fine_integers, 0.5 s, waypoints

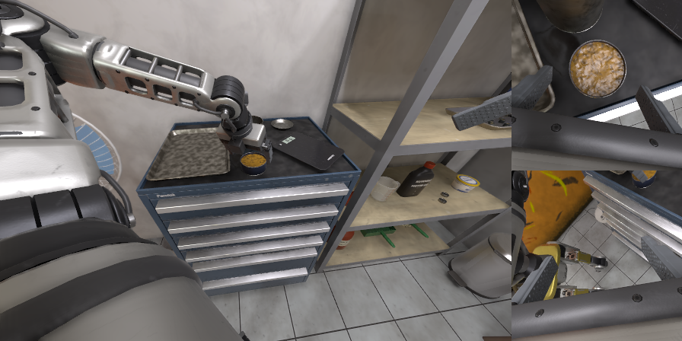R 370 -28 282, -27 70 -66, 96 21 -18, 110. L 420 341 70, 44 14 -89, 31 -95 0, 110. Camera 106 55 354, 59 50 -63, 64 -77 0
37008,-2792,28196,-15434,-17682,-4866,11000,41998,34122,7013,-29470,-4608,-7141,11000

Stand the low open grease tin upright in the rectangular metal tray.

36996,-2791,28192,-15433,-17682,-4865,11000,44470,34941,2315,-29471,-4606,-7150,11000
